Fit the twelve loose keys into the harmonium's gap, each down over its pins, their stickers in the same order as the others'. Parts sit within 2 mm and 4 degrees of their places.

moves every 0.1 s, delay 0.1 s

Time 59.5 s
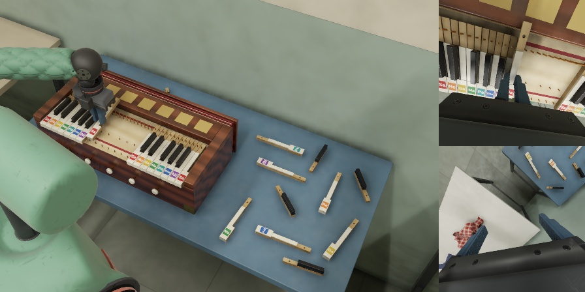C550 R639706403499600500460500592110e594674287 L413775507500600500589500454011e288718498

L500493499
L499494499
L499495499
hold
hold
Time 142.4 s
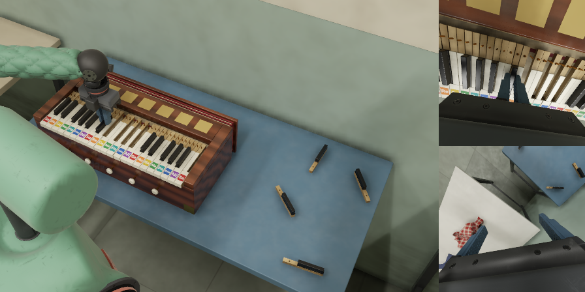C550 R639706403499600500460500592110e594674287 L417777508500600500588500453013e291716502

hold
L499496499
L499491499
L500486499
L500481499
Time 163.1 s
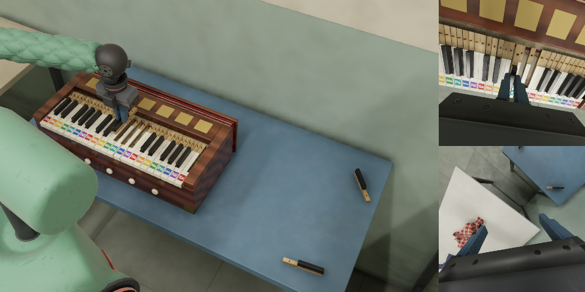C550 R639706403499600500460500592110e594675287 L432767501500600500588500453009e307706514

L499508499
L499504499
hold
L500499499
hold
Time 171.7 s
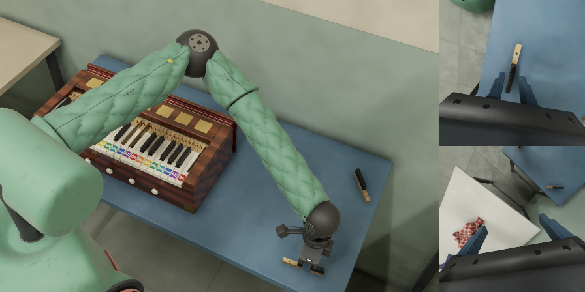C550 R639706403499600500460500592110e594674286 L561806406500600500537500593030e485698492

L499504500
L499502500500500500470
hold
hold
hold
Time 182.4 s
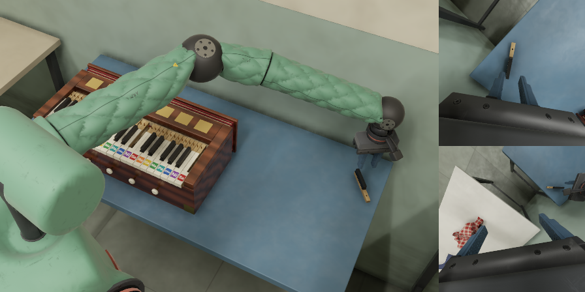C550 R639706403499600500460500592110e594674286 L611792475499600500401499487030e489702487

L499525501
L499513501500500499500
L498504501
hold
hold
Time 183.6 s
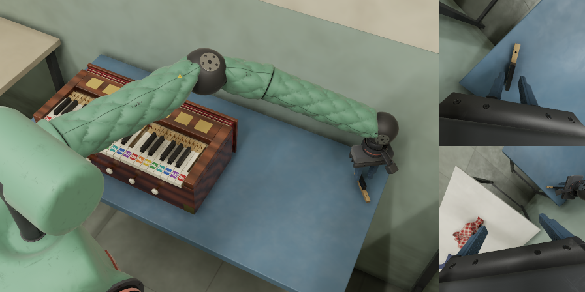C550 R639706403499600500460500592110e594674286 L611802476500600500401500486030e490707487

L499504500
L498509501500499500500
L498510501
L499507501
L499504500
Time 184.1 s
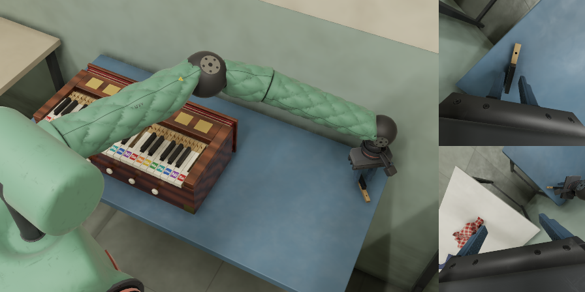C550 R639706403499600500460500592110e594674286 L611806476500600500401500485030e490710486

L498501500500500500470
hold
hold
hold
hold
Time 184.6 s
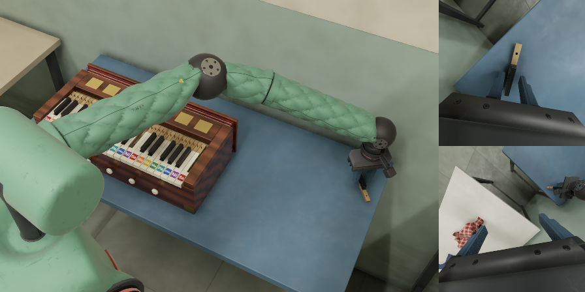C550 R639706403499600500460500592110e594674286 L611807476499600500401499485015e490711486

hold
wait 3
L499494500
L498487500
L497473500500501499500e505492495
L494460500500503499500
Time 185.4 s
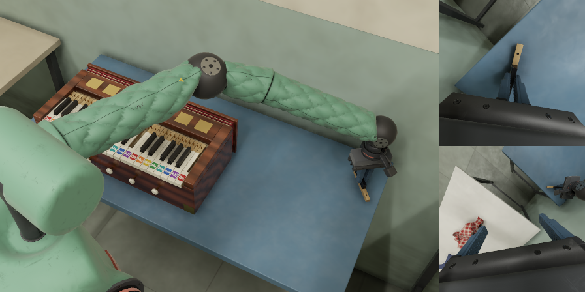C550 R639706403499600500460500592110e594674286 L611804476500600500401500485009e489707487

L483451501500510500500
L469449504500519501500
L453448506500530500500e466469531
L439449507499538500500e455466537
L432455508499542501500
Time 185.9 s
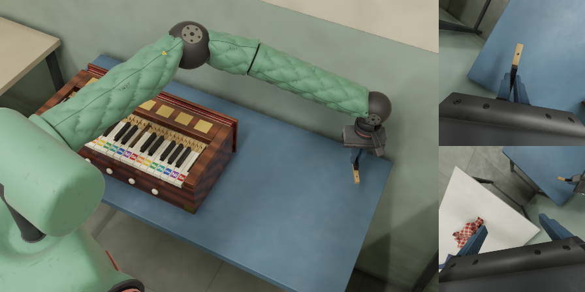C550 R639706403499600500460500592110e594674286 L596779478501600501402501520009e471686503

L429463507500545501500
L428477507500546501500e446493534
L428489508500546501500e447499531
L428497508500546502500e446505529
L429499508500546502500e446508526
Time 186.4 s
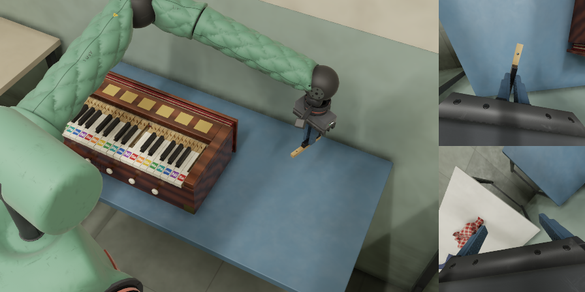C550 R639706403499600500460500592110e594674286 L559765482501600501449500586009e438679522

L428500507499546501500e444508523
L429499507499545501500
L428499508500546501500
L428500508500546501500e438511515
L426500508500546501500e436510511
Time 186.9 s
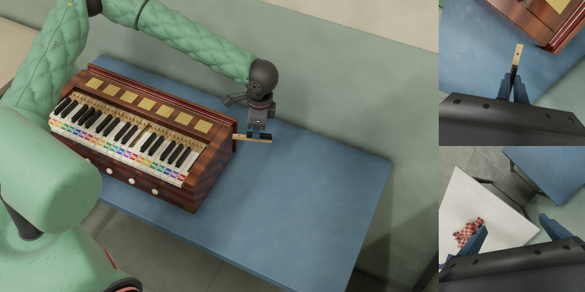C550 R639706403499600500460500592110e594674286 L521765486501600500531500595009e403682533

L427500507500546501500e434512508
L427500507500546501500e432514504
L429500508500545501500e431515500
L427500508500547501500e426517496
L429500507500545501500e428517491
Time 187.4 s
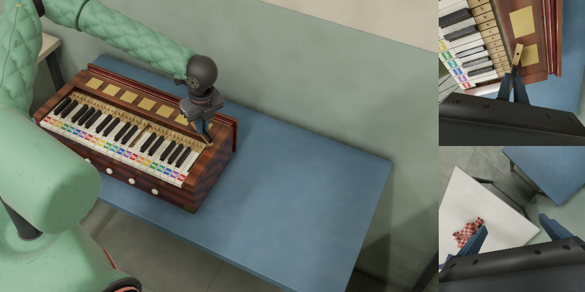C550 R639706403499600500460500592110e594674286 L483766490501600500592499540009e363689534

L429500508500545501500e424520486
L431499507500544501500e426523481
L441500506500537501500e437521480
L455500505500529501500e455514482
L472500503500518501500e474508488
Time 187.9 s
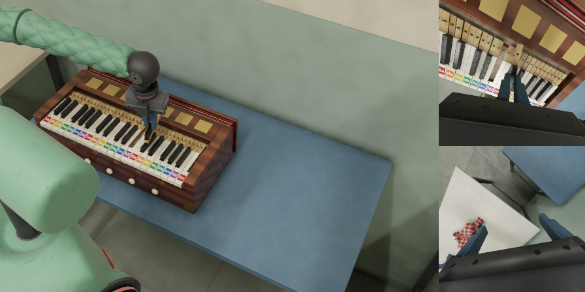C550 R638706403500600500460500592110e594674286 L449766494500600500594500465009e325699524

L487500501500509500500e489507495
L495504500e499505500
L498509499e505500502
L499510499e507501503
L500507500
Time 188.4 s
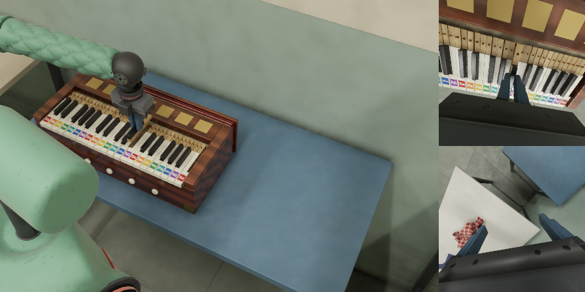C550 R639706403499600500460500592110e594675286 L443769494500600500588500453009e321702522

L499504499500500500500
L499501499
hold
hold
hold
hold
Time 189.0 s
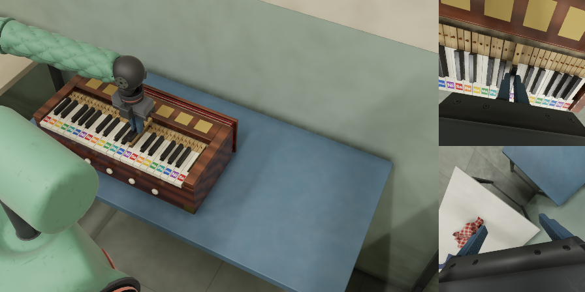C550 R639706403499600500460500592110e594674286 L443770494500600500588500453009e321702522

L500499499
L500499498
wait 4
L500500499
L500502499500499500500
L499503499
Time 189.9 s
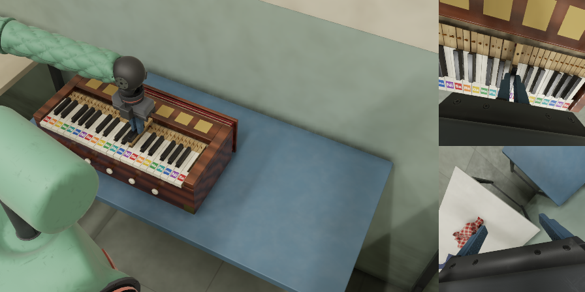C550 R639706403499600500460500592110e594674286 L444771494500600500588500453009e322702523

L499499499500500500500
hold
hold
L499499500
hold
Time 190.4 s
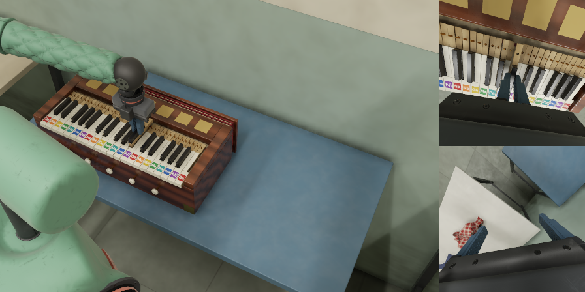C550 R639706403499600500460500592110e594674286 L444771494500600500588500453009e322702523

hold
L499498500
L499497500
L499496499
hold
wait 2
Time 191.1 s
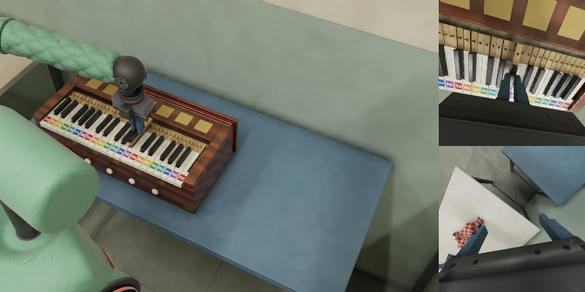C550 R639706403499600500460500592110e594674286 L444770494500600500588500453009e321702522

hold
L500499500
L500500500
L499502500
L499503500
L499503500
L499504499
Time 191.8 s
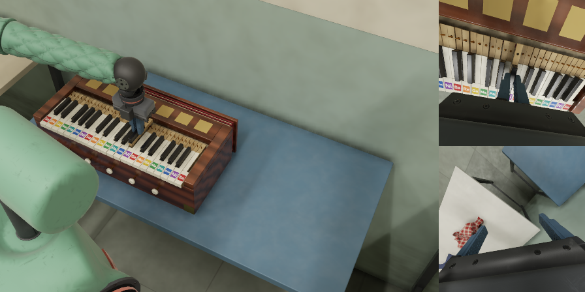C550 R639706403499600500460500592110e594674286 L444772494500600500589500453009e321703523

L499504499
L499504499
L499504499
L499504499
L500504499
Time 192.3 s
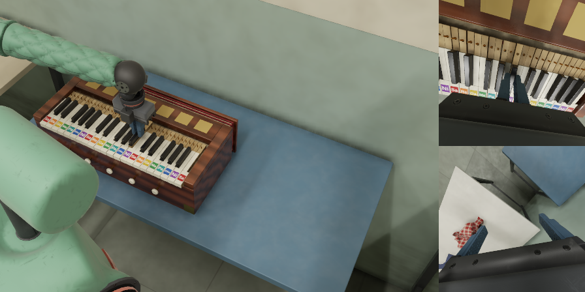C550 R639706403499600500460500592110e594674286 L444775494500600500588500453009e322703523

L500504499
hold
L499500499
hold
hold
L499499500500500500510
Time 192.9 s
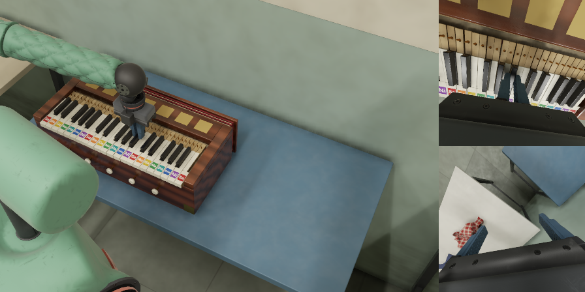C550 R639706403499600500460500592110e594674286 L444776494500600500588500453009e322704523

L499499500500500500505
hold
hold
L500498499
L500496499
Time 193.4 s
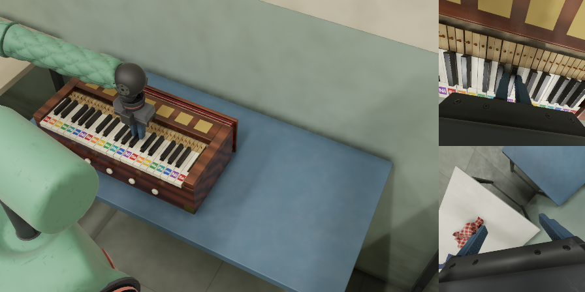C550 R639706403499600500460500592110e594674286 L444776494500600500588500453014e322704523

L499489499
L499479499
L499469498
L497462496
L495458491500500500540e499488499
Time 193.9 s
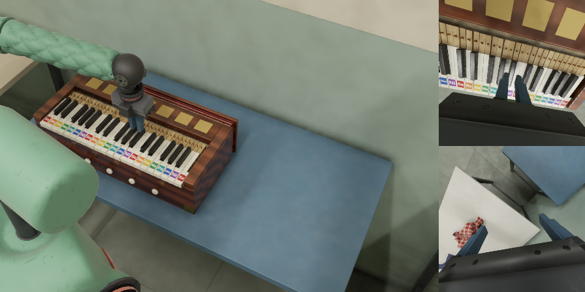C550 R639706403499600500460500592110e594674286 L443764494500600500588500453014e320702522

L493457486500500500540e499487499
L492460484500500500540e501489499
L491466484500500501529e502490500
L493476487
L496486492
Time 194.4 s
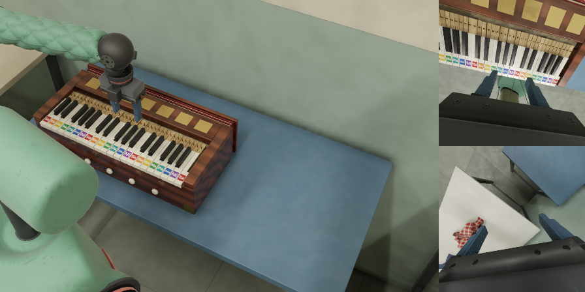C550 R639706403499600500460500592110e594674286 L439745486500600500589500454060e318697520

L498493496
hold
hold
hold
hold
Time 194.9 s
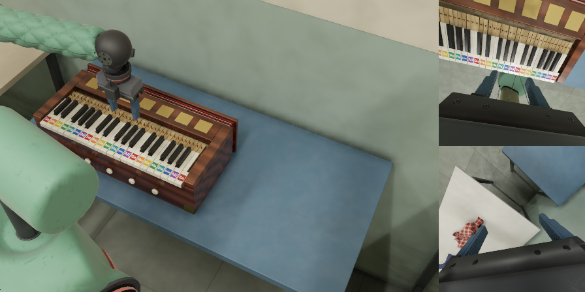C550 R639706403499600500460500592110e594674286 L439744485500600500589500454060e318696520

L499499499
hold
hold
hold
hold
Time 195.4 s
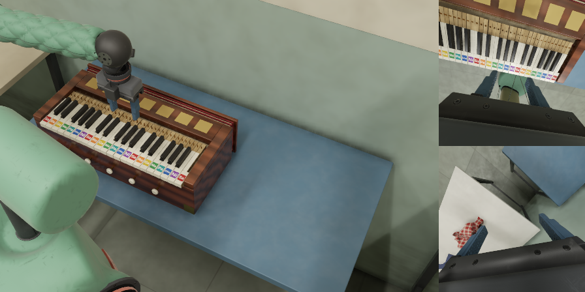C550 R639706403499600500460500592110e594674286 L439744485499600500589500453060e318696520

done
